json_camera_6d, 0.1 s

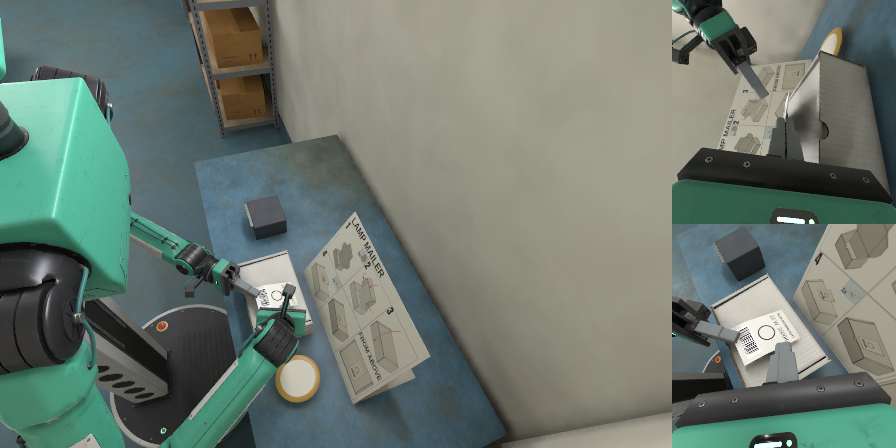R -131 217 922, -4 -11 99, 100 7 5, 0. L -225 193 980, 89 44 -12, -20 62 76, 0. Base. Camera 1039, 8 -59 -81
{"right": {"position": [-0.131, 0.217, 0.922], "rotation": [0.077, -0.991, -0.109, 0.996, 0.071, 0.051], "gripper": 0.000}, "left": {"position": [-0.225, 0.193, 0.980], "rotation": [-0.411, 0.654, -0.635, -0.197, 0.616, 0.763], "gripper": 0.000}, "base": [0.000, 0.000, 0.000]}

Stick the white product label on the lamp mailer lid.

{"right": {"position": [-0.131, 0.217, 0.922], "rotation": [0.076, -0.991, -0.109, 0.996, 0.071, 0.051], "gripper": 0.000}, "left": {"position": [-0.226, 0.196, 0.984], "rotation": [-0.412, 0.654, -0.635, -0.199, 0.615, 0.763], "gripper": 0.000}, "base": [0.000, 0.000, 0.000]}
